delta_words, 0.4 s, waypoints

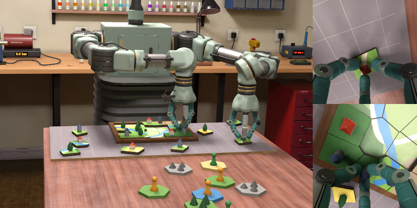R 109 508 1818, 1 100 1, -21 -1 98, 10, tips 0 -14 146, 11 6 146, -12 6 146. L 319 513 1731, 1 100 0, 92 -1 39, 23, tips 0 21 146, 16 -9 145, -17 -10 145. Base. Camera 1299, 1 23 97, 100 -3 0

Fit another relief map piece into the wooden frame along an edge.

R right 0 tipaway 0 close 10t500505497i495496497m506496497 L down 1 tipaway 0 open 3t500499501i502499502m500500502 B500500500
